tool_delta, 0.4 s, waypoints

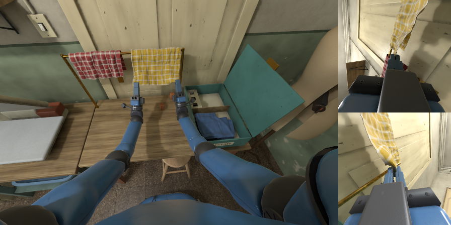R 50 522 635, -17 -72 67, 17 -69 -70, 11. L -193 523 611, 3 -72 69, 3 69 72, 2. Base. Head -6 53. Camera 829, 0 79 61, 100 0 0

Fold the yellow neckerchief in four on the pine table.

R501504495514500500491 L501496494487500500499 B500500500
